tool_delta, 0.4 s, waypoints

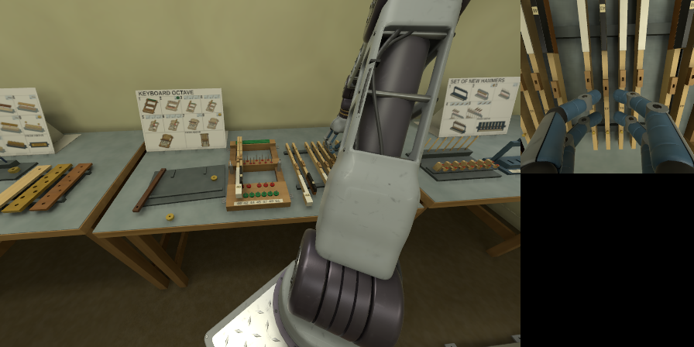R 332 439 644, -1 100 -1, -99 -1 -11, 16, tips 19 -16 147, 18 16 146, -18 16 147, -18 -16 146. Base. Head -35 43. Camera 542, 0 68 74, 100 0 0

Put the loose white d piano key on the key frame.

R472343508501500499500t500500500i500501500m500500500r500500500 B500500500
